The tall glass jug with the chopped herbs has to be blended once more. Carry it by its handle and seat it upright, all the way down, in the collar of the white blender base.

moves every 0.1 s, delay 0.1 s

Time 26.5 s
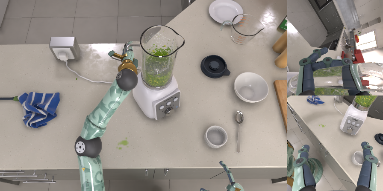C565 R551693272441550564561476575083t500450596i500549597e618718240 L487677382498524597553418521000t500478562i500483596e455698296

hold
hold
L499500498502500501500t500499491i500508499
L499501497503500502500t500500498i500502500
L499501497502500500500t500501500i500498500
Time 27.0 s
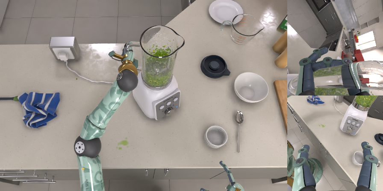C565 R551693271441550564562476575083t500450596i500549597e618718240 L487677382498520598556419518000t500478562i500483596e454699296

L499501498501500500500t500502503i500496500
L499502498501500500500t500504505i500495500
L499502498502500500500t500525523i500482500
Lt500556528i500472498
L498500498501500500500t500560521i500472497
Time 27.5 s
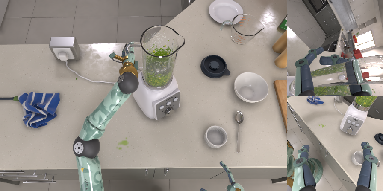C565 R551693271441550564561476575083t500450596i500549597e618718240 L487678382498518598557420516025t500502587i500466597e453700296

L498499496t500534509i500489499
L498499493t500509501i500505500
L498499489t500497501i500513501
L498499485i500510501
L498499480t500499501
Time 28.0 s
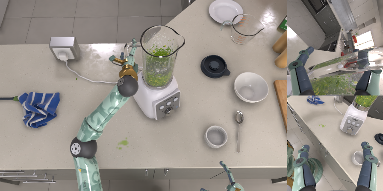C565 R551693271441550564561476575083t500450596i500549597e618718240 L486678377497517598557420516061t500535596i500463596e449701295

L499499475
L499499468
L498499462
L495500457
L493500456
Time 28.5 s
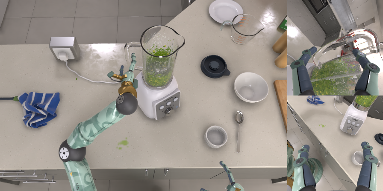C565 R551693271441550564561476575083t500450596i500549597e618718240 L486678359497517598557420515059t500535597i500465597e439703292

L491499461
L491499470
L494499483
hold
hold
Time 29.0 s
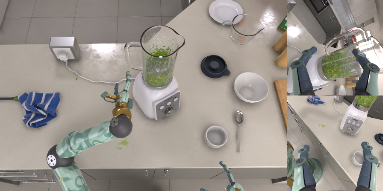C565 R551693272441550564561476575083t500450596i500549597e618718240 L483678346497517598557420516059t500535597i500465597e432703288

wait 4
L500499500
hold
hold
L499499499
hold
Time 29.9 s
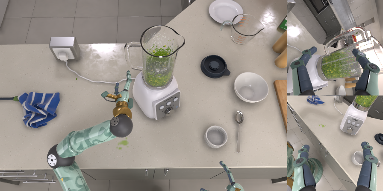C565 R551693271441550564562476575083t500450596i500549597e618718240 L483678347497517598557420516059t500535597i500465597e432703288

hold
hold
hold
hold
hold
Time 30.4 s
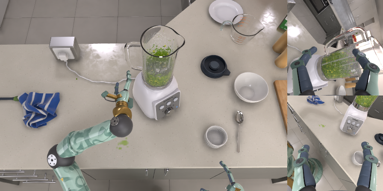C565 R551693271441550564562476575083t500450596i500549597e618718240 L483678347497517598557420516059t500535597i500465597e432703288

done
